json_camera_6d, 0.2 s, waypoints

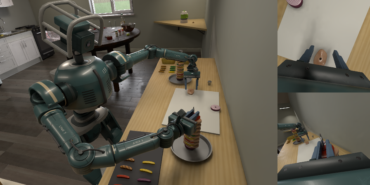R 250 92 787, 72 -38 58, 69 31 -66, 14. L 379 -33 1271, 1 99 15, -98 -2 21, 64. Base. Camera 704, -9 -86 -50
{"right": {"position": [0.250, 0.092, 0.787], "rotation": [-0.071, -0.871, -0.486, 0.688, 0.310, -0.656], "gripper": 0.014}, "left": {"position": [0.379, -0.033, 1.271], "rotation": [-0.212, 0.153, -0.965, -0.977, -0.023, 0.211], "gripper": 0.064}, "base": [0.000, 0.000, 0.000]}

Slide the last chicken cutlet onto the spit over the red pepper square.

{"right": {"position": [0.249, 0.097, 0.790], "rotation": [-0.061, -0.873, -0.484, 0.690, 0.313, -0.652], "gripper": 0.014}, "left": {"position": [0.389, -0.035, 1.303], "rotation": [-0.259, 0.170, -0.951, -0.966, -0.049, 0.255], "gripper": 0.064}, "base": [0.000, 0.000, 0.000]}
